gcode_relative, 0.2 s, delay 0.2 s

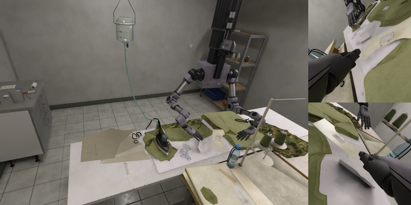R 436 -343 860, 5 9 -99, 50 86 11, 29, tips 56 104 74, 30 143 97, 5 153 102, -20 145 98, -44 121 87. L 546 163 869, 22 -8 -97, -10 99 -10, 29, tips 56 -104 74, 30 -143 97, 5 -154 102, -20 -145 98, -44 -121 87. Base. Camera 1492 -1025 1890, -83 24 -50, 23 97 7

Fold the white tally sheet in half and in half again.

T1 G91 G1 X2.6 Y13.0 Z0.1 A0.0 B0.0 C0.6 S29.8
T2 G91 G1 X0.0 Y0.0 Z0.0 A0.0 B0.0 C0.0 S29.5
M100 (base) 1.1 -7.8 -0.6
